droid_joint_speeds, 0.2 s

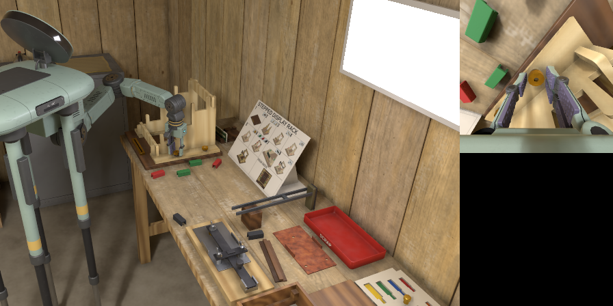R joints -12 104 84 115 81 95 76, 553 -304 60, 12 7 -99, -2 100 7, 35. Torso joints 610. Base. Camera -982 -1281 1051, 80 37 -48, 44 -90 4

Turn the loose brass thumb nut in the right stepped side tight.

[-0.02, 0.14, 0.09, 0.02, -0.06, -0.14, -2.04, 0.71, 0.000, 0.000, 0.000, 0.00]
